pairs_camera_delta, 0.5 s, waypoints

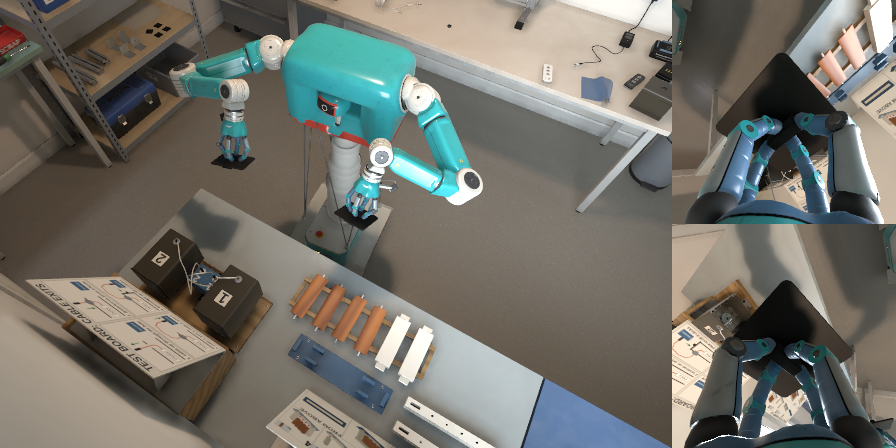R -340 -222 1369, -14 87 48, 97 21 -11, 33, tips 0 -22 122, 11 0 123, 0 25 122, -10 0 123. L 68 -38 1319, -29 80 53, 81 50 -31, 33, tips 0 24 121, 12 0 122, 0 -22 122, -9 0 123. Base. Camera 1337, 2 -53 -85

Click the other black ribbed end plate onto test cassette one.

R: position x=+0 y=+2 z=+0 rotation rx=+0.2 ry=+0.0 rz=+0.0 grip=-15 thumb thumb_x=+0 thumb_y=+26 thumb_z=-16 index index_x=-31 index_y=+1 index_z=-24 middle middle_x=-1 middle_y=-37 middle_z=-27 ring ring_x=+33 ring_y=+1 ring_z=-27 | L: position x=+1 y=+1 z=-1 rotation rx=+0.1 ry=+0.0 rz=+0.0 grip=-14 thumb thumb_x=+0 thumb_y=-25 thumb_z=-15 index index_x=-32 index_y=+1 index_z=-25 middle middle_x=+1 middle_y=+34 middle_z=-23 ring ring_x=+34 ring_y=+0 ring_z=-30 | base forward=+51 left=+0 turn_left=-1.8
